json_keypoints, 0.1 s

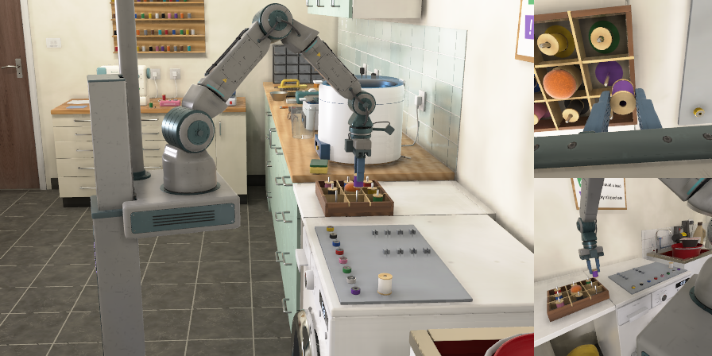R 583 38 123, 0 -1 -100, -24 -97 1, 30. Base. Camera -199 -1643 624, 27 93 -27, 96 -28 0
{"arm": {"points": [583.7, 39.0, 243.0, 589.3, 62.3, 122.8, 577.3, 14.1, 123.2]}, "base": [0.0, 0.0, 0.000]}

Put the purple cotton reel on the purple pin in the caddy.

{"arm": {"points": [591.5, 62.4, 233.9, 596.1, 81.3, 113.8, 586.6, 42.7, 114.0]}}
